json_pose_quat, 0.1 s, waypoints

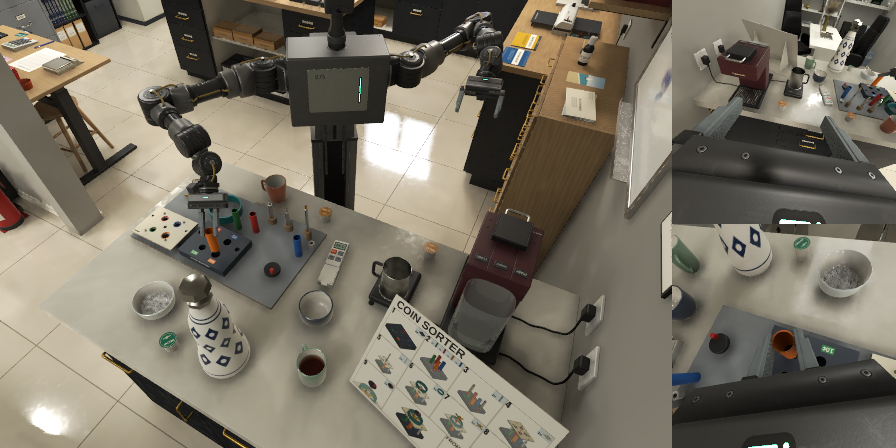R 610 -434 148, 70 -3 -71, -5 -100 0, 28. L 338 432 362, 84 -41 -36, -46 -88 -8, 110. Base. Camera 1453 -108 1090, -67 5 -74, 8 100 0
{"right": {"position": [0.610, -0.434, 0.148], "rotation": [0.009, 0.925, -0.022, 0.380], "gripper": 0.028}, "left": {"position": [0.338, 0.432, 0.362], "rotation": [0.103, 0.796, -0.219, 0.554], "gripper": 0.110}, "base": [0.000, 0.000, 0.000]}

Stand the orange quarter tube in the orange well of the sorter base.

{"right": {"position": [0.611, -0.437, 0.137], "rotation": [0.009, 0.924, -0.023, 0.381], "gripper": 0.000}, "left": {"position": [0.338, 0.432, 0.361]}}
